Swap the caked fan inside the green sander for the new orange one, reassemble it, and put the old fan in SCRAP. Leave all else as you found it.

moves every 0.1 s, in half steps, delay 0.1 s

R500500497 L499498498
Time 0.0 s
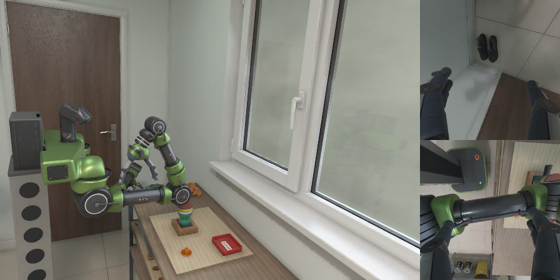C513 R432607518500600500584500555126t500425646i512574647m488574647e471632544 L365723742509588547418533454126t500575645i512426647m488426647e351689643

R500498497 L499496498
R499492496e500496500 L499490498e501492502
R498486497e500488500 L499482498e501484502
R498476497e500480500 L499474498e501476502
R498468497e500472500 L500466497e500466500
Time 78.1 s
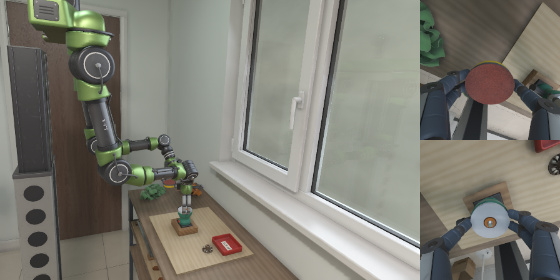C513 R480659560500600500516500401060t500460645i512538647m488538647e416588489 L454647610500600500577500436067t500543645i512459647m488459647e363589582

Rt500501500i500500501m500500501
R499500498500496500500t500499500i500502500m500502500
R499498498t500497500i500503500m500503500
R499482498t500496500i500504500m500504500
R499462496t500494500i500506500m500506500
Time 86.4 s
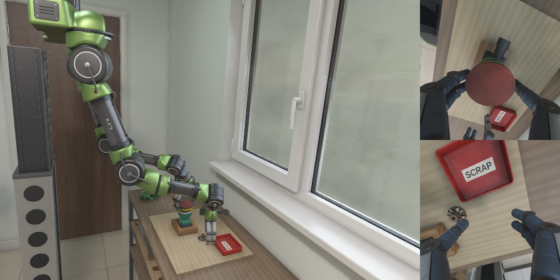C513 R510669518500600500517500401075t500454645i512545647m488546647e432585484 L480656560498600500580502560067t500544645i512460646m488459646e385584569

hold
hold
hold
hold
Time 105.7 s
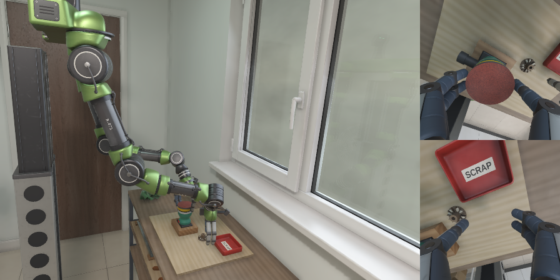C513 R510669518500600500517500401075t500454645i512545647m488546647e432585484 L480656560500600500575500434073t500546645i512455647m488456646e381585576

L497500502500506500500t500500501i500505500m500505500
L497498502500508500500t500501500i500505500m500501500
L496498501500516500500t500495500i500502500m500502500
L498498501500530500500t500487499i500505500m500506500
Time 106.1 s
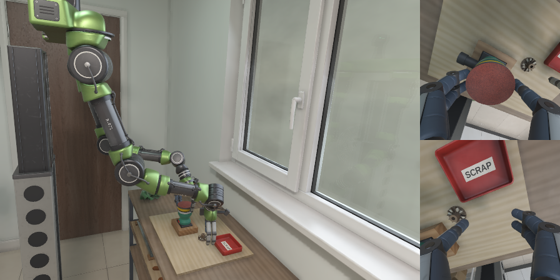C513 R510669518500600500517500401075t500454645i512545647m488546647e432585484 L480656560500600500573500432071t500546646i512459647m488458646e381585576

L498500501500566500500t500481498i500510499m500511499
L498500501500604500500t500480497i500512499m500513499
L497500500500632500500i500513498m500514498
L498498501497646500500
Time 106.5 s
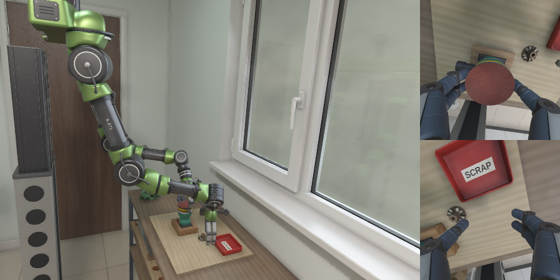C513 R510669518500600500517500401075t500454645i512545647m488546647e432585484 L480656560499600501543501410067t500543645i512459647m488459646e386584576

L497498502497652500500
L497498502497654500500i500512499m500513499
L498496501498654501500
L497496500500654503500
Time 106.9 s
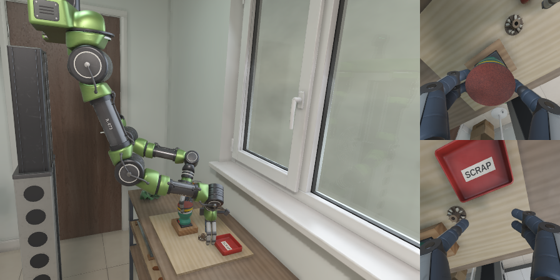C513 R510669518500600500517500401075t500454645i512545647m488546647e432585484 L480656560501600501465501406067t500544645i512460646m488460646e400577577

L496496501500654503500
L496498501500654503500
L496498501500654503500
L496496501501654502500
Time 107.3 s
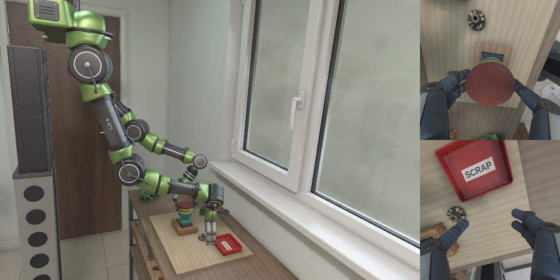C513 R510669518500600500517500401075t500454645i512545647m488546647e432585484 L480656560501600500407501463067t500544645i512460646m488459646e415566573

L496496501501656502500
L496498501501656502500
L497498502503656500500
L497498502503654500500
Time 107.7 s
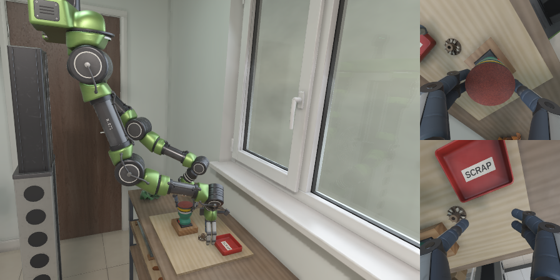C513 R510669518500600500517500401075t500454645i512545647m488546647e432585484 L480656560501600499410501544067t500544645i512460647m488459646e419562566

L497498502503654500500
L497498502503654500500
L497498502503654498500
L497498502503656498500
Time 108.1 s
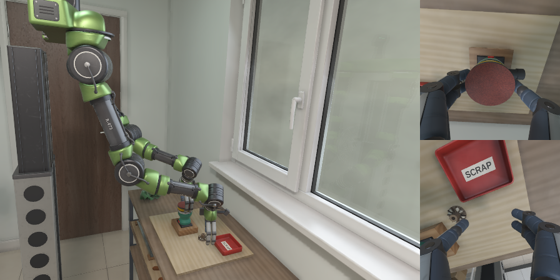C513 R510669518500600500517500401075t500454645i512545647m488546647e432585484 L480656560500600498471502596067t500543645i512459647m488459646e407572564

L497498502503656498500
L497498502503656498500
L497498502502656496500
L497498502502648496500
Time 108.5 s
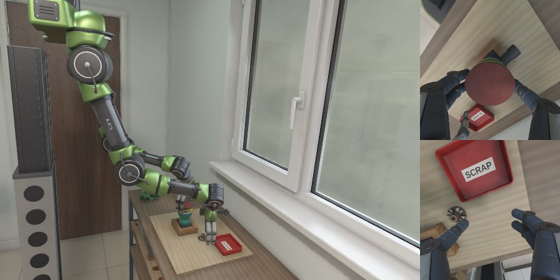C513 R510669518500600500517500401075t500454645i512545647m488546647e432585484 L480656560499600499551502586067t500543645i512459647m488459646e391581566

L498496501502608496500
L498496501502564496500
hold
hold
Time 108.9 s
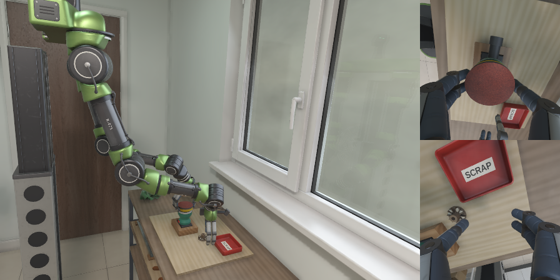C513 R510669518500600500517500401075t500454645i512545647m488546647e432585484 L480656560499600500587501549067t500543645i512458647m488459647e382585570

hold
hold
Rt500505500i500497499m500496499 Lt500486499i500511499m500510499
Rt500512500i500489499m500489499 L497498502499508498500t500495500i500504500m500503500
Rt500512500i500488500m500488500 Lt500501500i500499500m500499500
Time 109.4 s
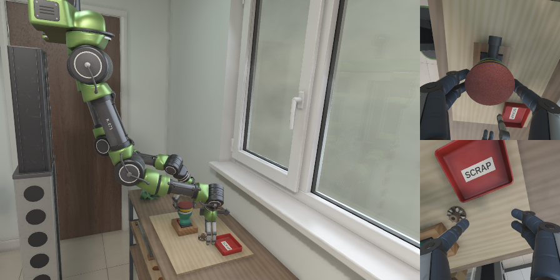C513 R510669518500600500517500401071t500456645i512544647m488544646e432585484 L480656560499600500589501545067t500543645i512458647m488459647e381585571

Rt500512500i500488500m500488500 Lt500502500i500498500m500498500
Rt500512500i500488500m500488500 L498498501502506499500t500503500i500497500m500497500
Rt500511500i500488500m500488500 L498494501t500504500i500496500m500496500
Rt500502500i500498500m500498500 L497482500t500512500i500489500m500487500
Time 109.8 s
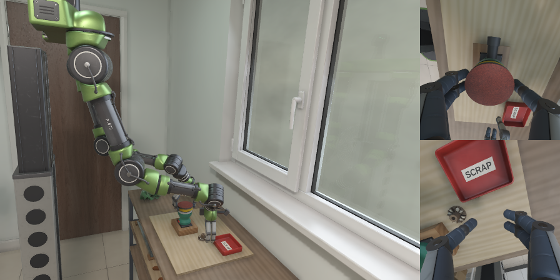C513 R510669518500600500517500401042t500471645i512530647m488530646e432585484 L480656560500600500590500543073t500546645i512456647m488456647e380585571

Rt500506498i500495499m500495499 L497464500
Rt500501500i500499500m500499500 L497442500t500508500i500492500m500491500
Rt500505499i500495499m500496499 L495424504m500497500
Rt500507499i500494499m500494499 L487408512
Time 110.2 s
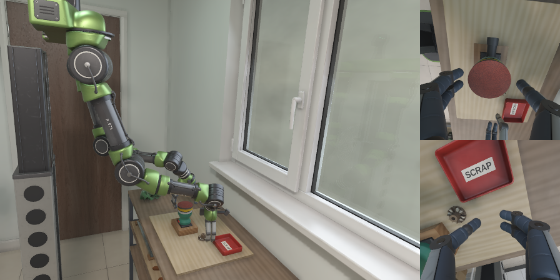C513 R510669518500600500517500401032t500476645i512525646m488525646e432585484 L480650560500600500591500542094t500556645i512446647m488444647e380586571

Rt500499500i500500501m500500501 L475400527
Rt500503500i500498500m500498500 L459408549498498501500
Rt500497501i500501501m500501501 L444426568
Rt500498501 L430452583
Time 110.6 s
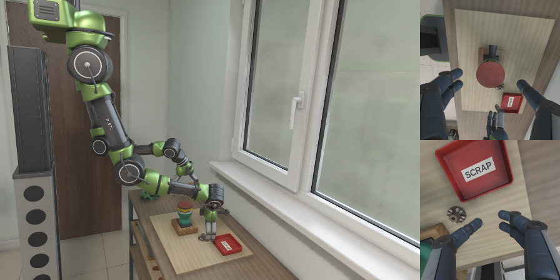C513 R510669518500600500517500401027t500479644i512522646m488523646e432585484 L476636565500600500591500542095t500557645i512445647m488444647e376587572

R496498505 L425472590
R493496520 L427486586
R489494541 L434494578
R483494563 L444496565
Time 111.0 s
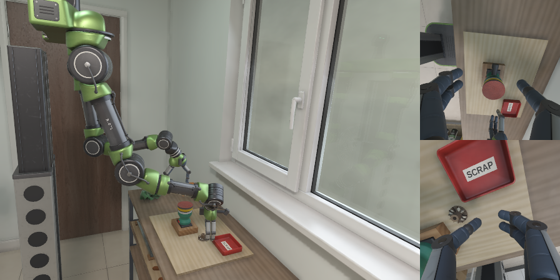C513 R509669520500600500517500401029t500476645i512523647m488523647e432585484 L465631578500600499590500543095t500557645i512445647m488444647e365589576

R478496580 L456498551502498499500
R477498585500504500500 L470498533
R479500584500510500500
R480500573500514500500
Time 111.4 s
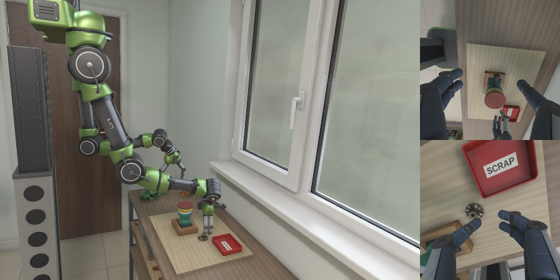C513 R506668532500600500516500401029t500476645i512523647m488523647e432585487 L459631586500600500590500543095t500557645i512445647m488444647e358589577

R484498558502514499500 L497500502
R488498537502510499500
hold
R496498508
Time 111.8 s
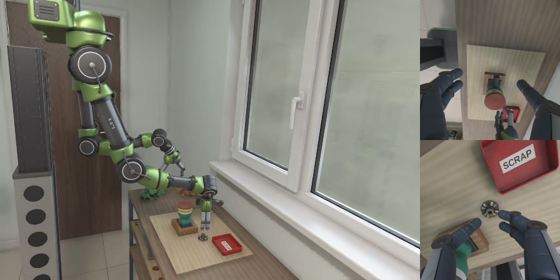C513 R504668540500600500509500400029t500476645i512523647m488523647e431585490 L458631586500600500590500543095t500557645i512445647m488444647e357589577

hold
hold
hold
R499514498
R499530498
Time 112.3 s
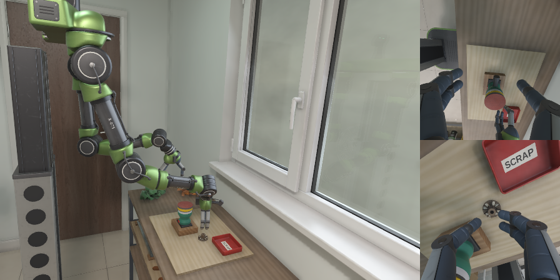C513 R504669541500600500508500400029t500476645i512523647m488523647e430585490 L458631586500600500590500543095t500557645i512445647m488444647e357589577

R499546498
R499552498
R499550498
R498540497
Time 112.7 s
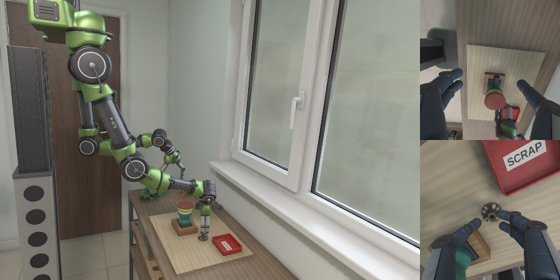C513 R504676541500600500508500400029t500476645i512523647m488523647e433584491 L458631586500600500590500543095t500557645i512445647m488444647e357589577

R499524498
hold
R497504500
hold
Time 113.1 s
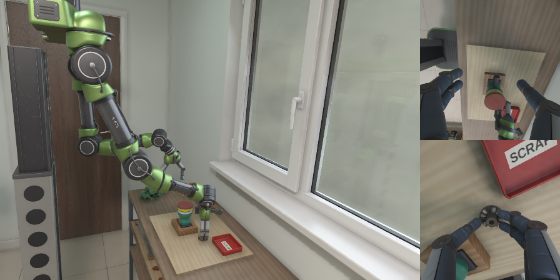C513 R504680541500600500508500400029t500476645i512523647m488523647e436582493 L458631586500600500590500543095t500557645i512445647m488444647e357589577

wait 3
Rt500504500i500496500m500496500
Ri500495500m500495500
Rt500505500i500495500m500495500
Rt500505500i500495500m500495500
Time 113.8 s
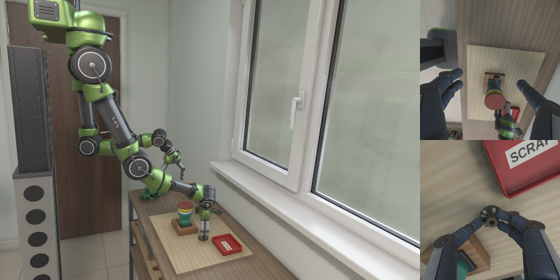C513 R504680541500600500508500400023t500479645i512519647m488520647e436582493 L458631586500600500590500543095t500557645i512445647m488444647e357589577

Rt500504500i500495500m500495500
Rt500505500i500495500m500495500
Rt500505500i500495500m500495500
Ri500495500m500495500
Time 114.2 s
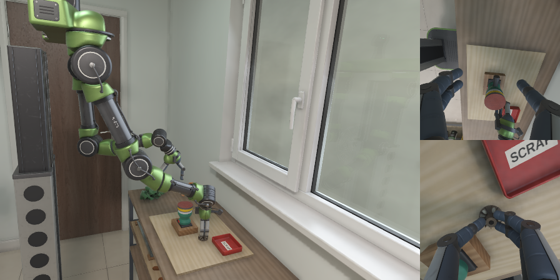C513 R504680541500600500508500400012t500485645i512514647m488514647e436582493 L458631586500600500590500543095t500557645i512445647m488444647e357589577

Rt500499500i500495500m500499500
Rt500501499i500499499m500498499
Rt500506498i500497498m500496498
Rt500511496i500495497m500493497
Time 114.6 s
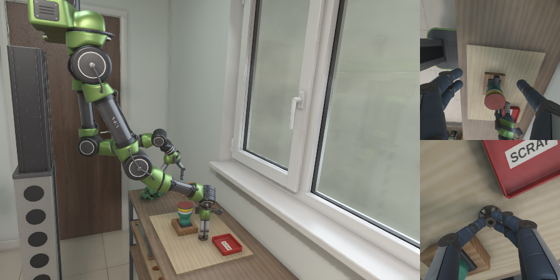C513 R504680541500600500508500400010t500485646i512511647m488513647e436582493 L458631586500600500590500543095t500557645i512445647m488444647e357589577

R499496498t500509497i500495498m500494498
R500486500
R500474500
R498460501
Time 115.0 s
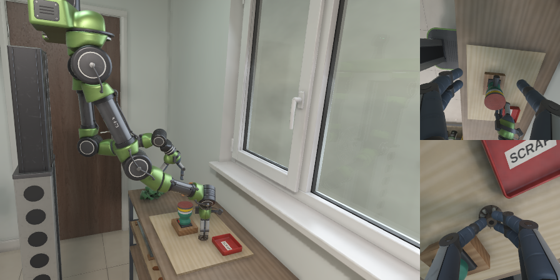C513 R504680541500600500508500400008t500487645i512511646m488513647e436582492 L458631586500600500590500543095t500557645i512445647m488444647e357589577

R497450500
R497448500
R497452500
R497466500
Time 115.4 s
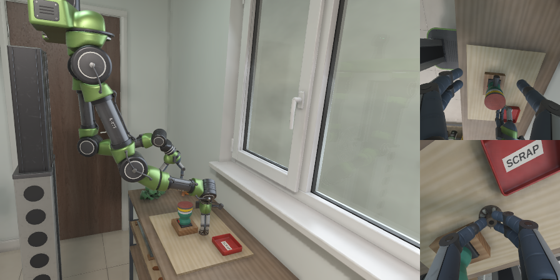C513 R504672541500600500508500400008t500487645i512511646m488513647e432584491 L458631586500600500590500543095t500557645i512445647m488444647e357589577

R497480500
hold
hold
hold
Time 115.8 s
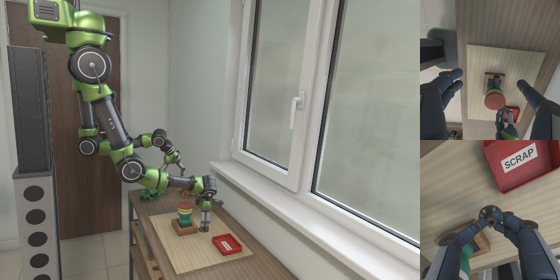C513 R504669541500600500508500400008t500487645i512511646m488513647e431585490 L458631586500600500590500543095t500557645i512445647m488444647e357589577

R514496492
R529496485
R547494476
R561496471500502500500
R572498465500516500500
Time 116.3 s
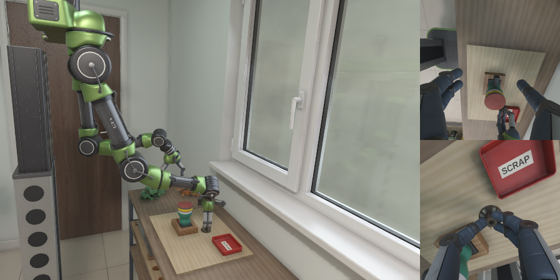C513 R508668539500600500508500400008t500487645i512511646m488513647e434583491 L458631586500600500590500543095t500557645i512445647m488444647e357589577

R579498462500530500500
R581502461500540500500
R579508462500544500500
R569520465499546498500
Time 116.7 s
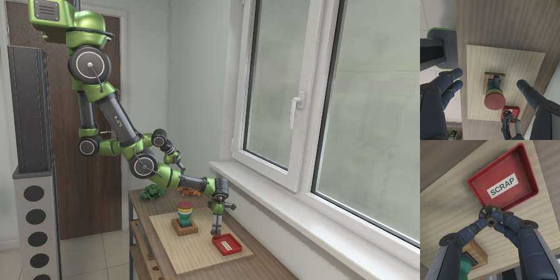C513 R520669534500600500496500400008t500487645i512511646m488513647e443579491 L458631586500600500590500543095t500557645i512445647m488444647e357589577

R557532472499548498500t500508497i500494498m500493497
R535540481499548498500t500509497i500493498m500492497
R520542490499546498500t500510496i500492497m500491496
R506536495499534498500m500491497
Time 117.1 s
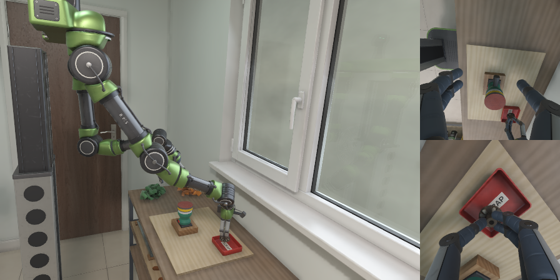C513 R530673529500600500471500404008t500487645i512511646m488513646e453574492 L458631586500600500590500543095t500557645i512445647m488444647e357589577

R502528499
hold
hold
hold
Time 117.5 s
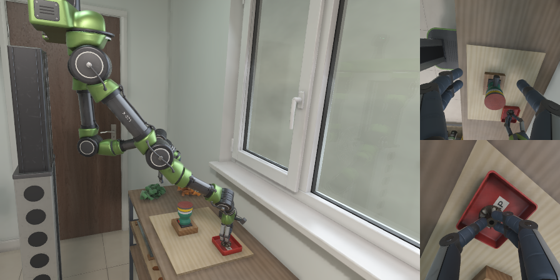C513 R531679528500600500457500410007t500487645i512511646m488513647e457571494 L458631586500600500590500543095t500557645i512445647m488444647e357589577

hold
hold
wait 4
R494496499
hold
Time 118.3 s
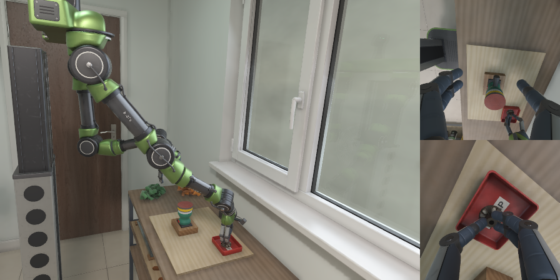C513 R531679528500600500457500410007t500487645i512511646m488512647e457571494 L458631586500600500590500543095t500557645i512445647m488444647e357589577

hold
hold
hold
Rt500507497i500494497m500493497
R498498501500502500500t500502499i500498499m500498499
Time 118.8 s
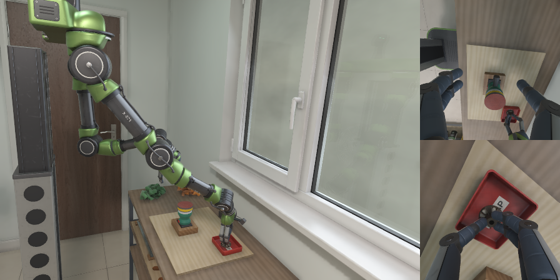C513 R531679528500600500457500410007t500487645i512511646m488513647e456571493 L458631586500600500590500543095t500557645i512445647m488444647e357589577

Rt500499500i500501500m500501500
R498494501t500498500i500502500m500502500
R497480500t500497500i500504500m500503500
R497464500t500496500i500504500m500504500
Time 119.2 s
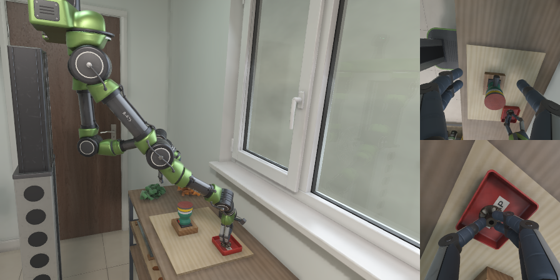C513 R531679529500600500457500410011t500485645i512513647m488514647e457571494 L458631586500600500590500543095t500557645i512445647m488444647e357589577

R496442498t500488500i500514500m500512500
R496422498t500481500i500520500m500519500
R492404493t500482500i500519500m500518500
R486396488500500500500i500512500
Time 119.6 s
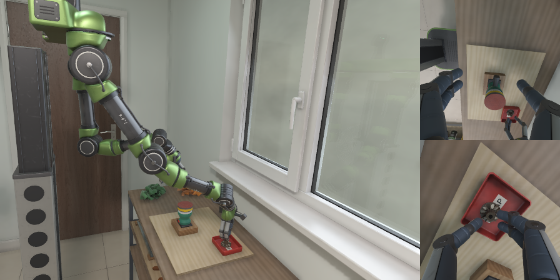C513 R531672529500600500457500410032t500475645i512524647m488524647e449576491 L458631586500600500590500543095t500557645i512445647m488444647e357589577

R476404475
R465422464
R461450459
R463472461500498500500
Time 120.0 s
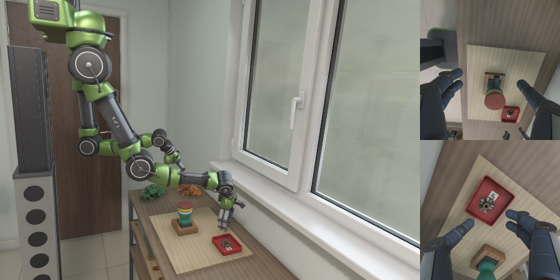C513 R529657526501600500457500410055t500463645i512535647m488536647e439582488 L458631586500600500590500543095t500557645i512445647m488444647e357589577

R473488471
hold
hold
hold
